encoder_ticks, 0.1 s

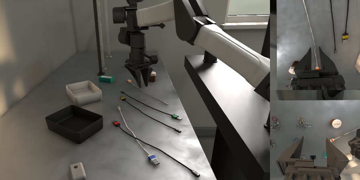R joints 4 25 89 67 88 7, 391 -265 109, -2 2 -100, 5 100 2, 75. L joints 47 66 35 78 89 -12, 388 -44 32, 1 -2 -100, 86 52 -1, 26. Camera 368 718 335, 7 -92 -39, -100 -6 -2
2097,2336,3061,2807,3055,2126,75,2585,2801,2446,2931,3066,1916,26

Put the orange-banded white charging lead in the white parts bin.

2097,2336,3061,2807,3055,2126,75,2585,2816,2447,2926,3066,1916,26
